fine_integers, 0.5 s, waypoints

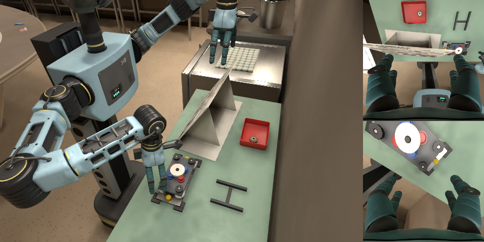R 373 -253 124, -6 -5 -100, 63 -78 0, 105, tips 18 -61 132, 19 60 132, -19 56 133, -19 -56 133. L 492 88 401, 0 0 -100, 0 -100 0, 112, tips 19 66 131, 19 -66 131, -19 -66 131, -19 66 131. Base. Camera 640 -609 729, -30 68 -67, 93 37 -5
37298,-25263,12435,29365,10358,-1143,10515,1802,-6106,13169,1857,6029,13186,-1857,5608,13261,-1857,-5598,13270,49166,8791,40128,-31403,-2,44,11170,1857,6610,13104,1857,-6609,13104,-1857,-6608,13104,-1857,6615,13101,0,0,0

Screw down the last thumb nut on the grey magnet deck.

36011,-26816,17046,29616,10445,47,11170,1887,-6597,13075,1857,6645,13093,-1857,6577,13133,-1857,-6544,13090,49110,8746,40152,-31402,-2,47,11170,1857,6610,13104,1857,-6609,13104,-1857,-6608,13104,-1857,6615,13101,5,1,0
